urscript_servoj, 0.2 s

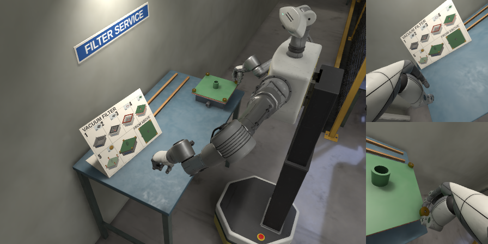R joints -6 72 -42 135 5 -81 107, 397 -424 101, 0 1 -100, 75 -66 -1, 18, tips 16 32 134, 26 68 135, 7 65 135, -11 47 60. L joints 35 108 -91 122 -13 -18 112, 421 503 174, 0 0 -100, -100 0 0, 9, tips 16 -33 134, 16 -69 135, 7 -47 80, -11 -44 71. Torso joints 856. Base. Camera -51 1210 1250, 34 -65 -68, -88 -47 0
servoj([-0.1059, 1.2540, -0.7312, 2.3556, 0.0805, -1.4101, 1.8592]) # right
rq_move(210) # right
set_thumb([0.016, 0.032, 0.134]) # right
set_index([0.026, 0.068, 0.135]) # right
set_middle([0.007, 0.065, 0.135]) # right
set_ring([-0.011, 0.047, 0.060]) # right
servoj([0.6082, 1.8870, -1.5825, 2.1361, -0.2251, -0.3123, 1.9507]) # left
rq_move(232) # left
set_thumb([0.016, -0.033, 0.134]) # left
set_index([0.016, -0.069, 0.135]) # left
set_middle([0.007, -0.047, 0.080]) # left
set_ring([-0.011, -0.044, 0.071]) # left
set_torso([0.856])
set_base([0.000, 0.000, 0.0000])

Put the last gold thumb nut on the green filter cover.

servoj([0.0203, 1.0499, -0.7150, 2.3265, 0.2044, -1.8874, 2.1532]) # right
rq_move(247) # right
set_thumb([0.014, 0.058, 0.124]) # right
set_index([0.023, 0.054, 0.130]) # right
set_middle([0.007, 0.058, 0.132]) # right
servoj([0.6098, 1.8860, -1.5831, 2.1362, -0.2198, -0.3127, 1.9461]) # left
set_thumb([0.015, -0.033, 0.134]) # left
set_middle([0.007, -0.048, 0.080]) # left
set_base([0.000, 0.000, -0.0002])
